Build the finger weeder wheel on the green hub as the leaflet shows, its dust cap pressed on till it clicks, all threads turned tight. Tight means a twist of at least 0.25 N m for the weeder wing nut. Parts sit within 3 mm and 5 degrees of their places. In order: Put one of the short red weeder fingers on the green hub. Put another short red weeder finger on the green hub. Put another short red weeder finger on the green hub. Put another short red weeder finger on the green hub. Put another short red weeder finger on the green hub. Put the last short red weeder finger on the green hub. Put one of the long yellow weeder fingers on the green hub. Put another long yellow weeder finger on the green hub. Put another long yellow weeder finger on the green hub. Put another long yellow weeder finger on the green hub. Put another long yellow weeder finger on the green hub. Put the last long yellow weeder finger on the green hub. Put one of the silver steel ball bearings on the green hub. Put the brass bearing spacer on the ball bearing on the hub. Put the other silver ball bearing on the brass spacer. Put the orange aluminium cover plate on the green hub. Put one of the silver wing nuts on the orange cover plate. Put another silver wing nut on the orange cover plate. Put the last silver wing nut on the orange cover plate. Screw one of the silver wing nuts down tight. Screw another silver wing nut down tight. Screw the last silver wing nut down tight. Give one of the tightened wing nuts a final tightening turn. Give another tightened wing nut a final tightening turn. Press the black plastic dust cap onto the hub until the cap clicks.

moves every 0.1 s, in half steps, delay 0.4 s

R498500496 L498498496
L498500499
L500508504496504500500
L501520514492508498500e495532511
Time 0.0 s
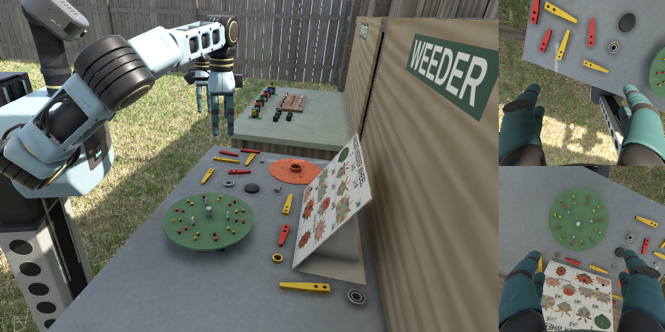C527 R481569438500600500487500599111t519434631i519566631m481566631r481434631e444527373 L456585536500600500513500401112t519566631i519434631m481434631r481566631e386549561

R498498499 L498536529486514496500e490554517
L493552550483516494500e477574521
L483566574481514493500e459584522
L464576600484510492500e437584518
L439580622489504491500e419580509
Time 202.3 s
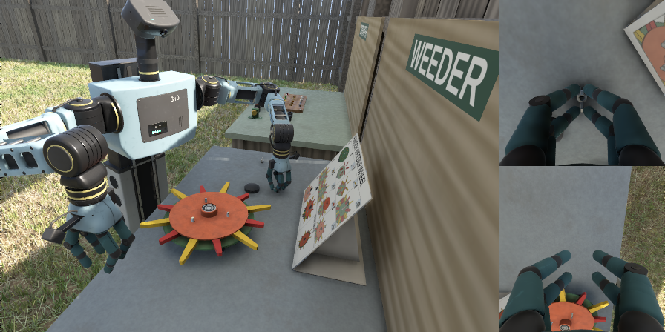C527 R432609355501600498403501526029t519477631i519523631m481523631r481477631e361571381 L530652495500600500555500417002t519509631i519491631m481491631r481509631e519582570

L495456497t500480488i500530480m500529481r500471481e503482499
L472440481t500481489
L445438459500502500500
L422446443500504500500
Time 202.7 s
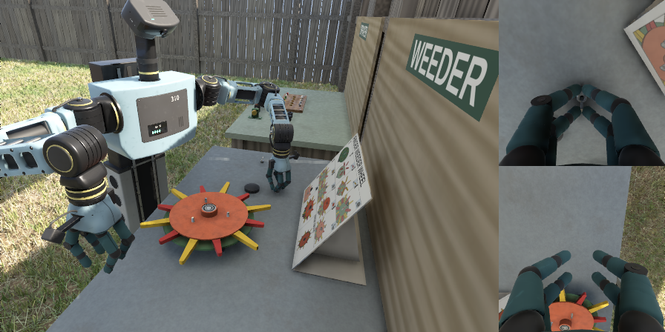C527 R432609355501600498403501526029t519477631i519523631m481523631r481477631e361571381 L530651495500600500555500417000t519507630i519492631m481493631r481507631e519582570

L413454435500506500500
L408462432500506500500
L406464431499506502500
L404466431499506502500e522498403
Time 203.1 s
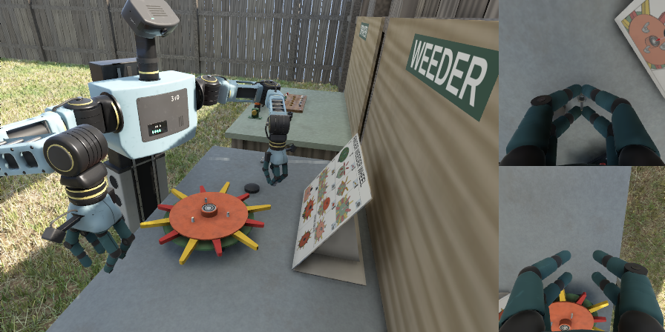C527 R432609355501600498403501526029t519477631i519523631m481523631r481477631e361571381 L522641489500600500554500416000t519506630i519493631m481493631r481507630e521579566

L404468431499506502500
L406472431
L405476430499506502500
L405478430499506502500
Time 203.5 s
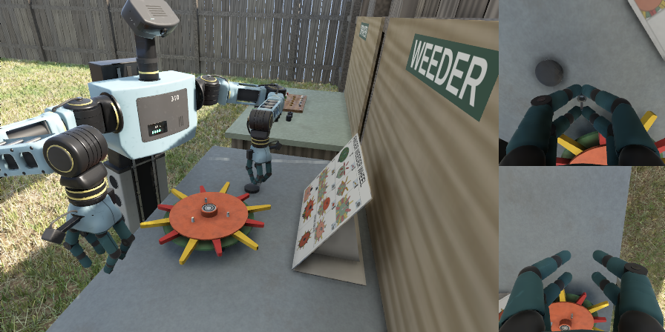C527 R432609355501600498403501526029t519477631i519523631m481523631r481477631e361571381 L508635478500600500552500414000t519506630i519493631m481493631r481507630e525580555

L402482430499506502500
L404488431499506502500
L405492433
L421496442497504501500
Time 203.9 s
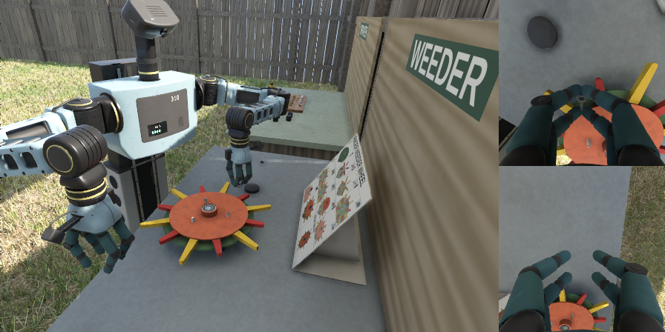C527 R432609355501600498403501526029t519477631i519523631m481523631r481477631e361571381 L488629464500600500548500412000t519506630i519493631m481493631r481507630e526580530

L438498455497504501500
L464500475
hold
hold
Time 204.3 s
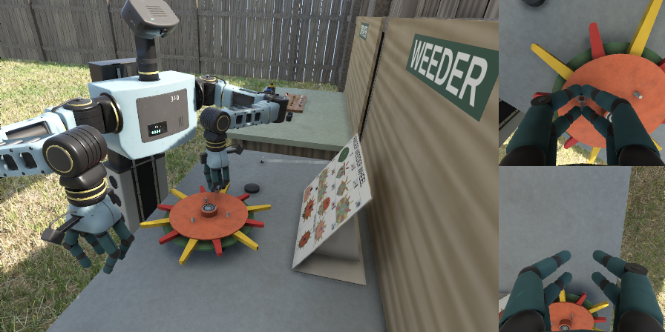C527 R432609355501600498403501526029t519477631i519523631m481523631r481477631e361571381 L473628452500600501546501411000t519506630i519493631m481493631r481507630e522580514

hold
hold
L501506503
L503514502t500483490i500530480
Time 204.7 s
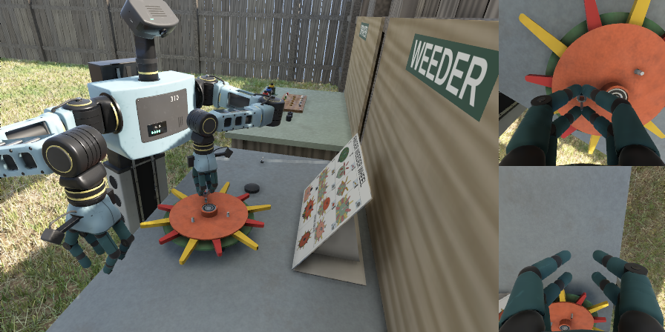C527 R432609355501600498403501526029t519477631i519523631m481523631r481477631e361571381 L467628448500600500544500410000t519506630i519493631m481493631r481507630e518580504

L503522502
L502524504
hold
hold
